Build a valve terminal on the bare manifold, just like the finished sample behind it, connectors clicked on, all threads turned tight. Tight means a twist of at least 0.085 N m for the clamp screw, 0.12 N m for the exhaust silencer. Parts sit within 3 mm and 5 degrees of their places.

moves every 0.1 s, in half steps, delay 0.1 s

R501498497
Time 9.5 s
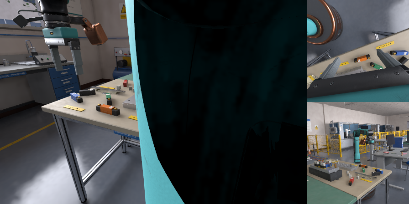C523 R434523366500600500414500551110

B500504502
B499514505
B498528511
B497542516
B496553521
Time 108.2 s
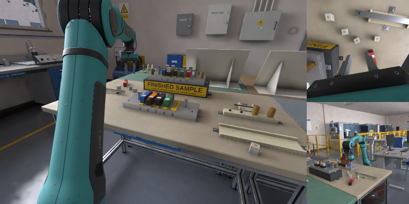C523 R460550493500600499400500498040

R442552582502488500500
R459560558500492500500
R476556534
R489542513502498502500
R498522502
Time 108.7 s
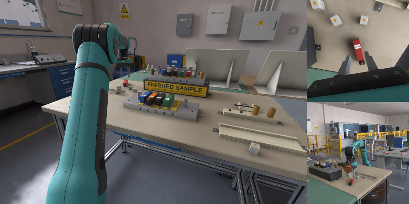C523 R449563508501600500400500491040

hold
R502496498500500500500
hold
hold
hold
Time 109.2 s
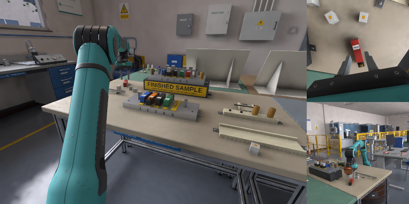C523 R449565508500600500400500491040

hold
hold
R502496496
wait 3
R500510498500498500500
R500522498500496500500
R500534498
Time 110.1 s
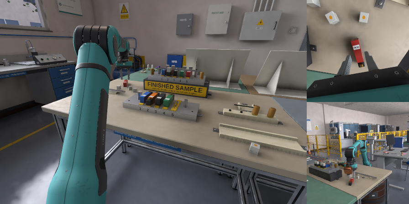C523 R450565508500600500400500490040

R500532498
R500528496
R500520496
R500512498
hold
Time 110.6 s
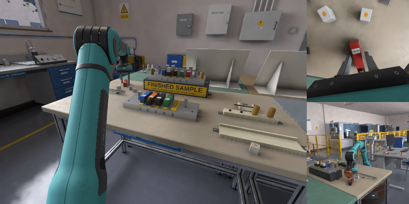C523 R449573508500600500401500489040

R500500498
R500498496500500500460
hold
R502496498
hold
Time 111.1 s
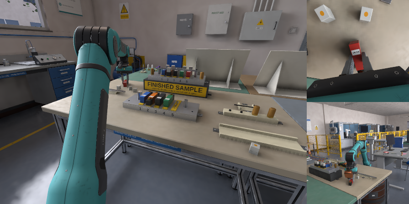C523 R449573508500600500401500489023

R502492498
R500470498
R500444496
R500412496
R505396492502502500500
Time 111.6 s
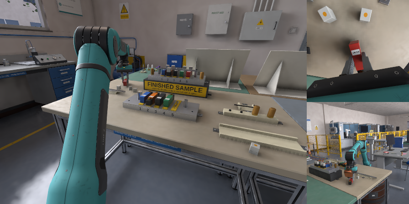C523 R449568508500600500401500489023

R523402470502506500500
R544422442500508500500
R567450414500510500500
R576468398500512500500
R586486387500514500500
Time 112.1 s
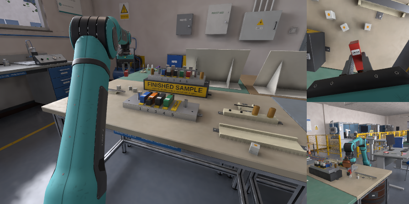C523 R457551498500600500400500494023

R587490386500514500500
R587494384500514500500
R586494386500514500500
R588496386500514498500
R587496386500514498500
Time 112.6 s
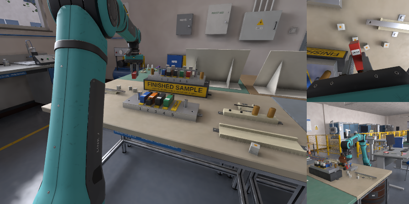C523 R476550473499600501400499505023

R587496386500514498500
R587496386498516500500
R586494386498516500500
R588496385500514500500
R587496385500514500500
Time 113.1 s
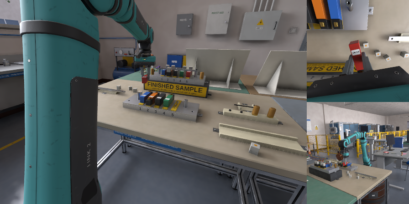C523 R496550448500600500401500517023

R587496386500514498500
R587496388500514498500
R587494388500514498500
R587494385500514500500
R585496387500514500500
